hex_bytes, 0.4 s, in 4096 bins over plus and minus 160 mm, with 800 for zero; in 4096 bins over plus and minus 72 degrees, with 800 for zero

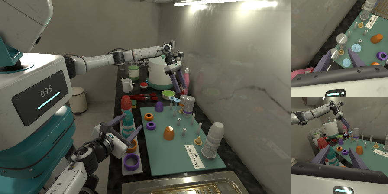R -50 414 482, 42 20 89, 82 34 -46, 77. L 238 416 812, 41 85 -34, -65 1 -76, 68. Base. Camera 589, 1 51 86, 100 -3 0

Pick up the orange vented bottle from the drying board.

A1988972D7EC86D8D760E79665D96185287A756788800800800
